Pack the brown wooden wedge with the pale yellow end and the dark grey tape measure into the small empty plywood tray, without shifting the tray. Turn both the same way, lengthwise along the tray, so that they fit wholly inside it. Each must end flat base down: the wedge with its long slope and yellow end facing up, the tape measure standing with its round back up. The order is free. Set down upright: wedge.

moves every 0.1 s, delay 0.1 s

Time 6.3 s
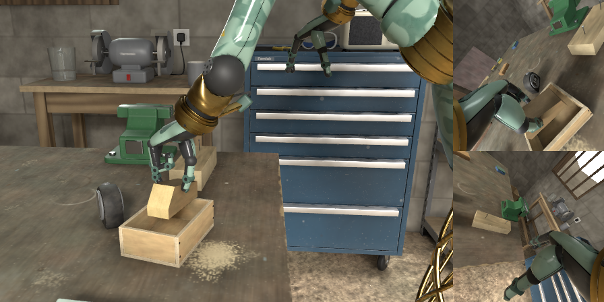C518 R541528468500600500436500576081t513490603i518589604m503590605e608467464 L477565405500600500593500463012t513478603i513445604m505462553e525475401

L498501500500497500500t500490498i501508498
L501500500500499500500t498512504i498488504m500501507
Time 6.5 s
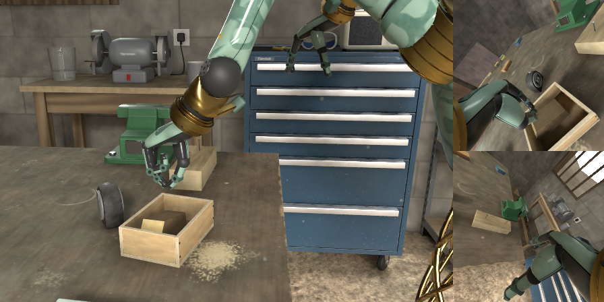C518 R540528468500600500436500576081t513490603i518589604m503590605e608467464 L475565405500600500594500467000t515466600i515456601m505462552e525476402

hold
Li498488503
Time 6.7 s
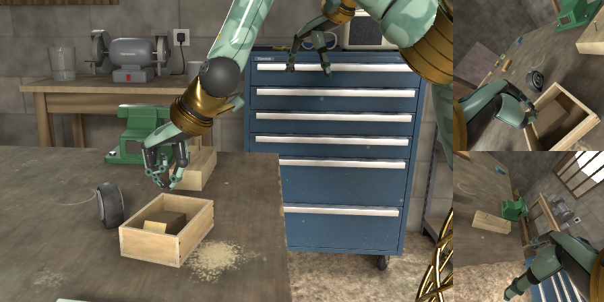C518 R541528468500600500436500576081t513490603i518589604m503590605e608467464 L475565405500600500594500467001t513471602i514451603m505463556e525476402

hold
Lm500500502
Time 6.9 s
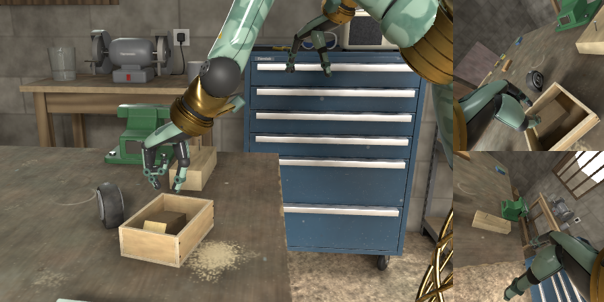C518 R541528468500600500436500576081t513490603i518589604m503590605e608467464 L475565405500600500594500467012t512478604i513444605m505463559e525476402

hold
Lm500500502
Lm500500502
hold
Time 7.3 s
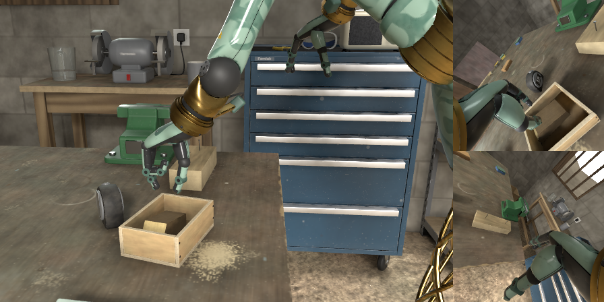C518 R540528468500600500436500576081t513490603i518589604m503590605e608467464 L475565405500600500594500467014t512479604i513442605m505464562e525476402

Lt500506500i500494500
Lt500514500i500486500
L502501499500500499500t500522500i500478500
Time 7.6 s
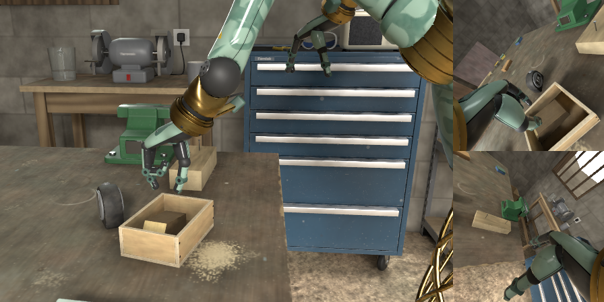C518 R541528468500600500436500576081t513490603i518589604m503590605e608467464 L475565405500600500594500467018t512482604i513439605m505464562e525476402

L502502498499500497500t500522500i500478500
L502502498499500496500
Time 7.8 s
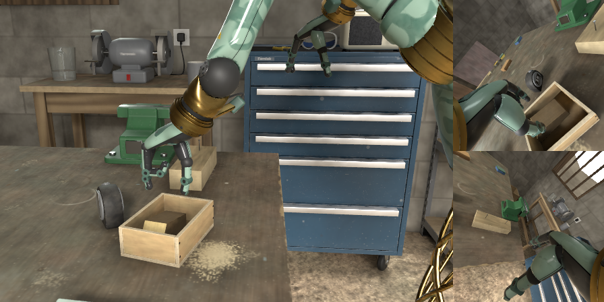C518 R541528468500600500436500576081t513490603i518589604m503590605e608467464 L476566405502600500594498467038t512495605i512425605m505463562e525476402

L503504497498500496500t500508500
L503505497498500495500
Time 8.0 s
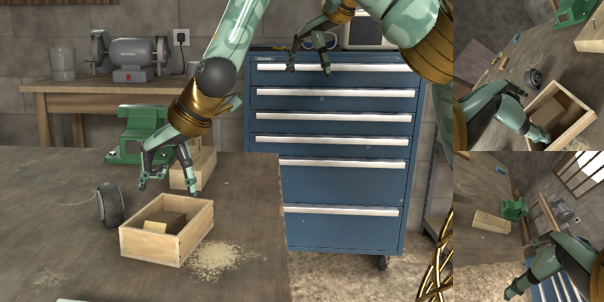C518 R540528468500600500436500576081t513490603i518589604m503590605e608467464 L476566404505600499594495467053t512505604i513415605m505463562e524475399

L504505497498500494500
L503505497498500494500
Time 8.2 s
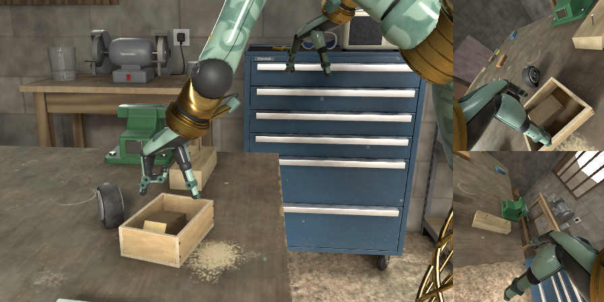C518 R540528468500600500436500576081t513490603i518589604m503590605e608467464 L476568404509600497594490467055t512507604i513415605m505463562e522476397

L503505497498500494500
L503504497498500495500
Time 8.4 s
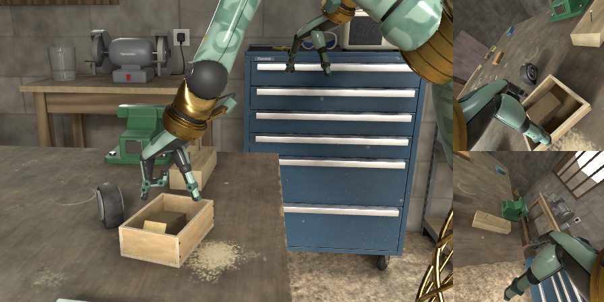C518 R540528468500600500436500576081t513490603i518589604m503590605e608467464 L477569403514599495593485467055t512507604i513415605m505463562e520475393

L503504497498500496500
L503503498499500496500
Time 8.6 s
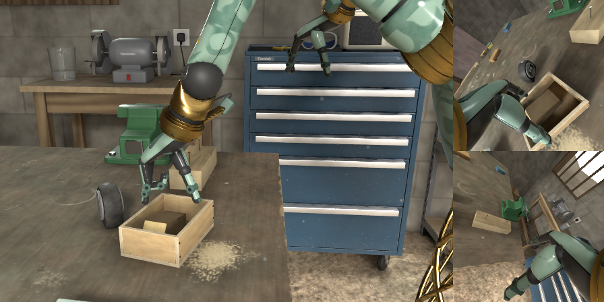C518 R540528468500600500436500576081t513490603i518589604m503590605e608467464 L477570402518598494593481468055t512507604i513415605m505463562e519476388

L503501499
L503501499499500499500
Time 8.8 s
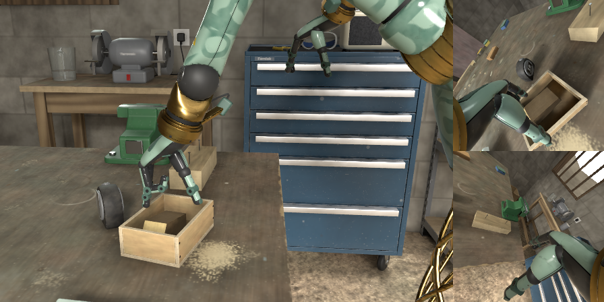C518 R540528468500600500436500576081t513490603i518589604m503590605e608467465 L477570402520598493592479468055t512507604i513415605m505463562e517477384

hold
hold
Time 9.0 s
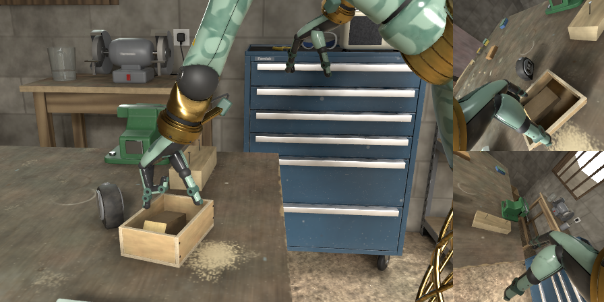C518 R540528468500600500436500576081t513490603i518589604m503590605e608467465 L477571402521597492592478468055t512507604i513415605m505463562e517477384

hold
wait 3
L503500499
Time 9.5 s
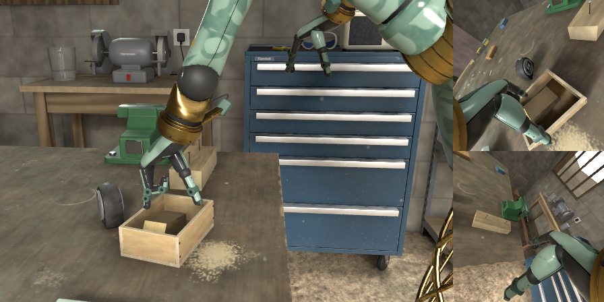C518 R540528468500600500436500576081t513490603i518589604m503590605e608467464 L477571402521597492592478468055t512507604i513415605m505463562e517477384

hold
hold
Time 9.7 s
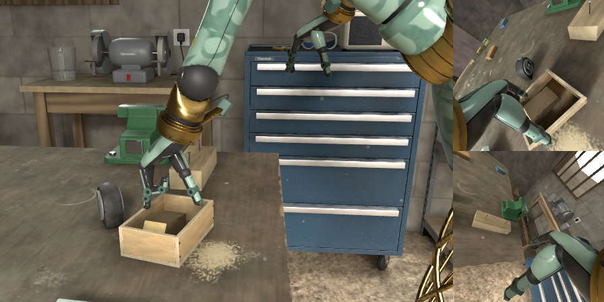C518 R540528468500600500436500576081t513490603i518589604m503590605e608467464 L478571401521597492592478468055t512507604i513415605m505463562e517477384

hold
L502503500501501500500
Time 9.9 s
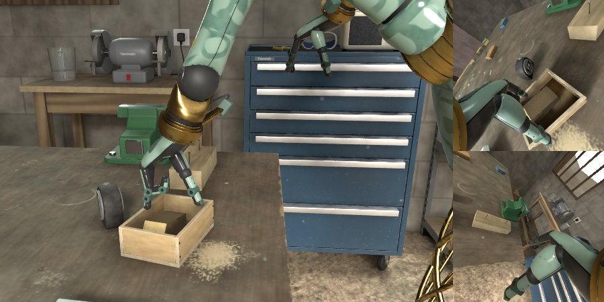C518 R541528468500600500436500576081t513490603i518589604m503590605e608467464 L478571401521597492592478468055t512507604i513415605m505463562e517477384

L502506501
L502508500
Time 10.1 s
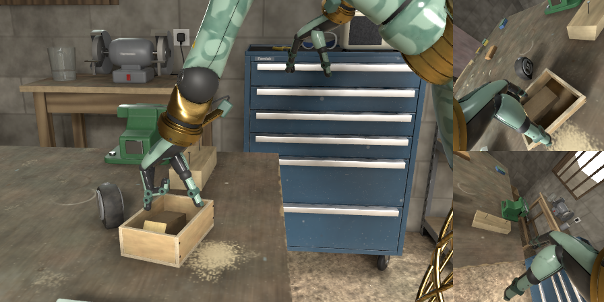C518 R541528468500600500436500576081t513490603i518589604m503590605e608467464 L478572401521597493592478467055t512507604i513415605m505463562e517477384

L502509500
L502509500
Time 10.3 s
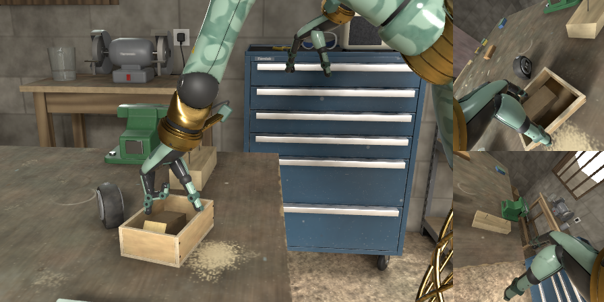C518 R540528468500600500436500576081t513490603i518589604m503590605e608467464 L478574402521597493592478467055t512507604i513415605m505463562e516479385

L502507500
L503504499
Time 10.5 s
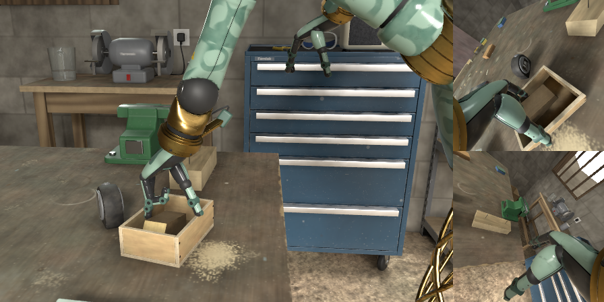C518 R540528468500600500436500576081t513490603i518589604m503590605e608467465 L478576402521597493592478467055t512507604i513415605m505463562e516480387

L505501499500500500500
L508500498
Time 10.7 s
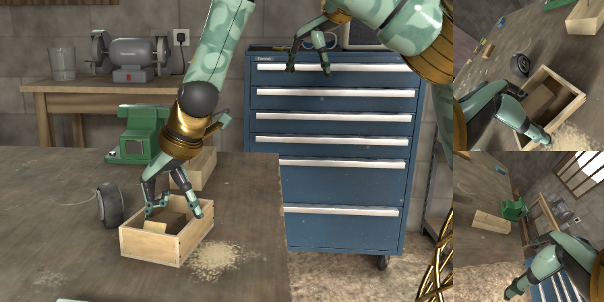C518 R540528468500600500436500576081t513490603i518589604m503590605e608467464 L478576402521597493592478467055t512507604i513415605m505463562e515481388

L510500498
L511500498
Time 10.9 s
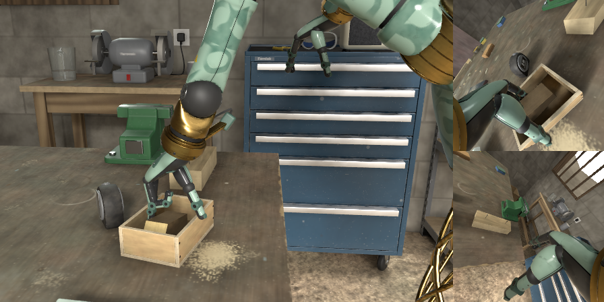C518 R540528468500600500436500576081t513490603i518589604m503590605e608467464 L479576401521597493592478467055t512507604i513415605m505463562e516480389

L512500498
L512500498
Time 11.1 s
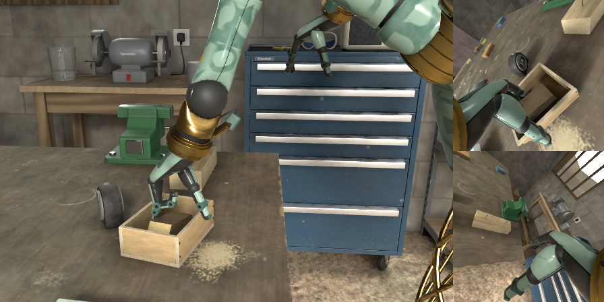C518 R541528468500600500436500576081t513490603i518589604m503590605e608467464 L481577401521597493592478467055t512507604i513415605m505463562e517480392

L510500497
L508500498
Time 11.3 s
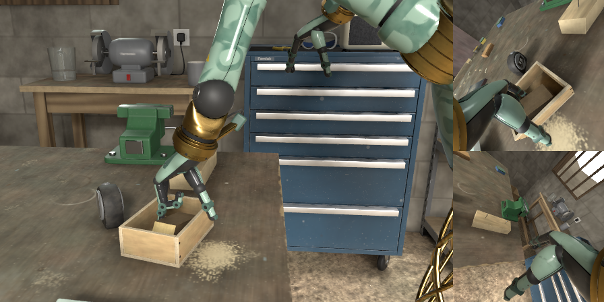C518 R541528468500600500436500576081t513490603i518589604m503590605e608467464 L483577400521597493592478467055t512507604i513415605m505463562e518480394

L506500499
hold
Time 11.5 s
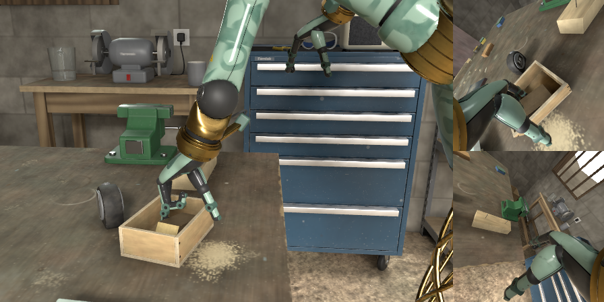C518 R541528468500600500436500576081t513490603i518589604m503590605e608467464 L485577400521597493592478467055t512507604i513415605m505463562e519479395

hold
hold
L500493500500500501500t500498501i500503501
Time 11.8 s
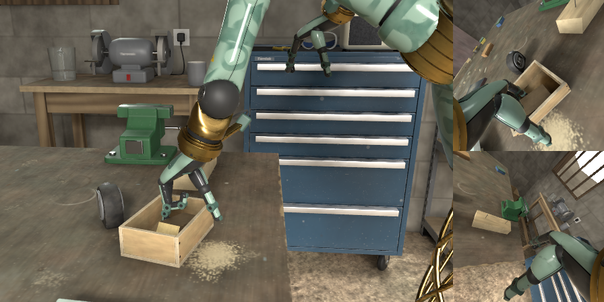C518 R540528468500600500436500576081t513490603i518589604m503590605e608467464 L485577400521597493592477467055t512507604i513414605m505463562e519479396

L498484501501499502500t500493502i500507502m500500499
L495472503502497503500t500486502i500514502m500500497
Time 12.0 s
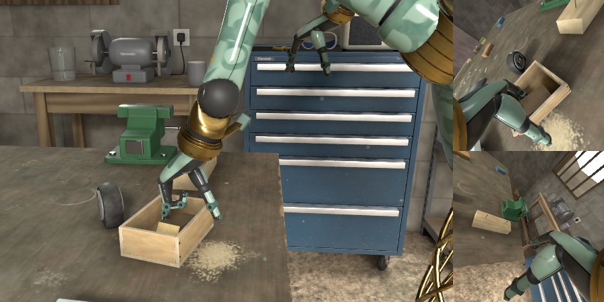C518 R540528468500600500436500576081t513490603i518589604m503590605e608467464 L485575400521598493592478467055t512506604i513415605m505463562e519478395

L491465505503494505500t500499500i500501500m500500501
L484471510505488505500t500501500i500499500m500500501
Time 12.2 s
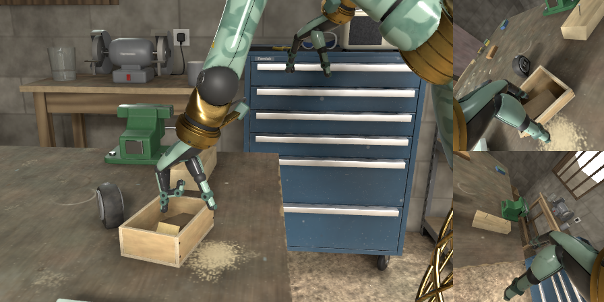C518 R540528468500600500436500576081t513490603i518589604m503590605e608467464 L483570401519598495593480469045t512500606i513422607m505463561e521474392

L476481514506482504500t500495500i500505500m500500499
L471491517507479504500t500503499i500498499m500500501
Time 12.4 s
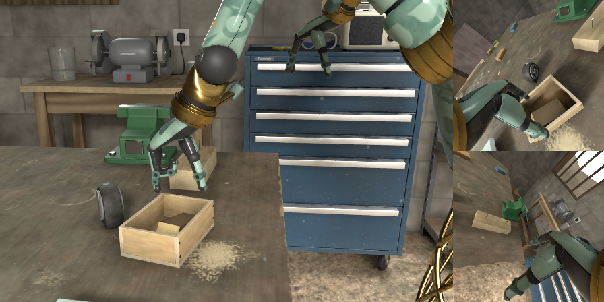C518 R541528467500600500436500576081t513490603i518589604m503590605e608467464 L479563403515599500596485476045t512500606i513421607m505464562e524470389

L470498518507479504500t500496500i500504500m500500499
L469500518506479505500t501490500i501510500m500500498
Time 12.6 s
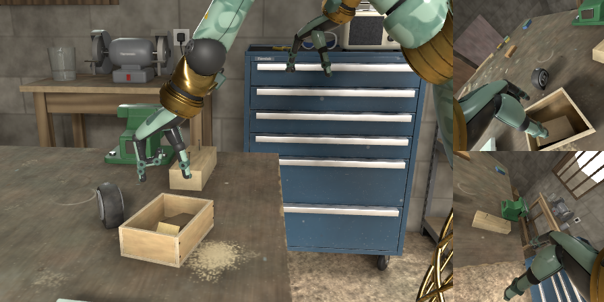C518 R541528468500600500436500577081t513490603i518589604m503590605e608467464 L473561407512599507599488491040t512497606i513426607m505463561e523472391

L468500517506478505500t500503499i500498499m500500501
L468500518506478506500t500498500i500502500m500500499
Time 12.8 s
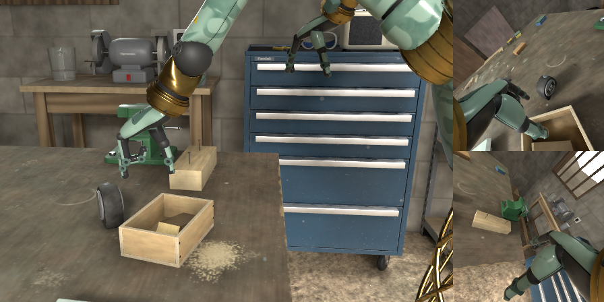C518 R540528468500600500436500576081t513490603i518589604m503590605e608467464 L465561411508599513599491507038t513496606i513427607m505463561e521475395

L469501518506479507500t500509498i500490498m500500502e492529518
L474505516505483506500e492532516
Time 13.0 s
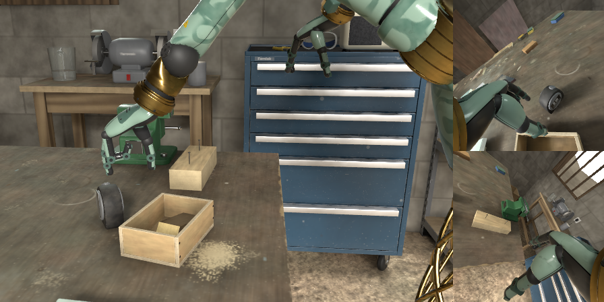C518 R540528468500600500436500576081t513490603i518589604m503590605e608467464 L457561415502598518597494524039t513496606i513426606m505464561e520480399

L479508512503486506500i500494499e493532514
L487508509502490505500e495527511
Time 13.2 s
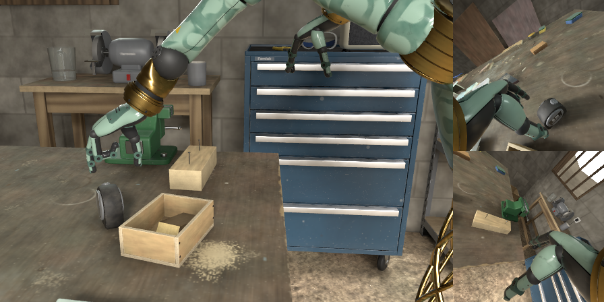C518 R541528468500600500436500576081t513490603i518589604m503590605e609467464 L451562419495597522593496537044t513499605i513422605m505464562e518486402

L494506505501494503500t500501500
L499503502
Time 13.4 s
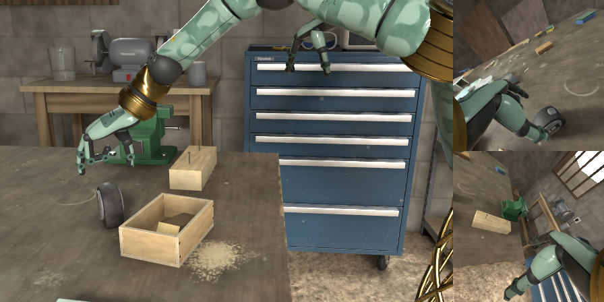C518 R540528468500600500436500576081t513490603i518589604m503590605e608467464 L447564421490597523590499544047t513502604i513420605m505464562e518491404

hold
hold
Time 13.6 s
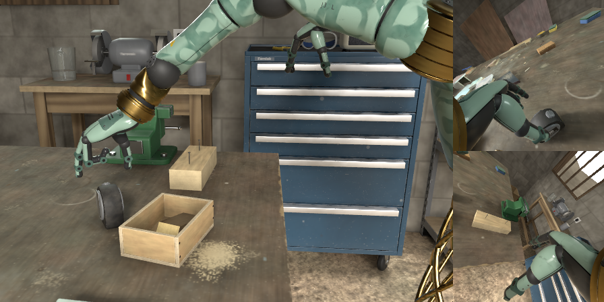C518 R540528468500600500436500576081t513490603i518589604m503590605e609467464 L446564422489597523589500546048t513502604i513420605m505464562e517493405

hold
hold
L502505500t500491500i500509500
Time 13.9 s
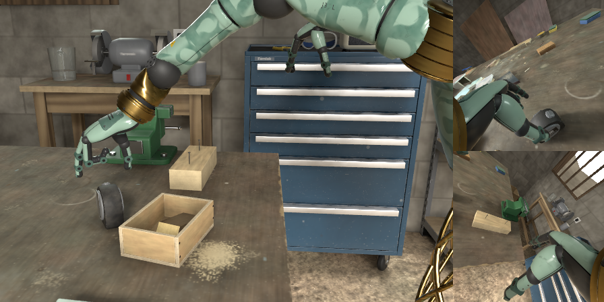C518 R541528468500600500436500576081t513490603i518589604m503590605e609467464 L446564422489597523589500546048t513502604i513420605m505464562e517493405

L503512500t500487500i500512500
L503519499500501501500t500488500i500512500
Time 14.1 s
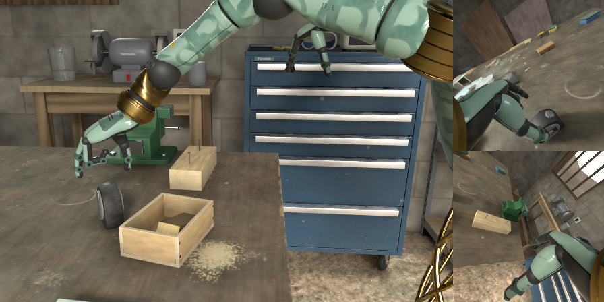C518 R541528468500600500436500576081t513490603i518589604m503590605e608467464 L446565422489597523589500546045t513501604i513422605m505464562e517494405

L503522499t500489500i500512500
L503518499t500490500i500512500
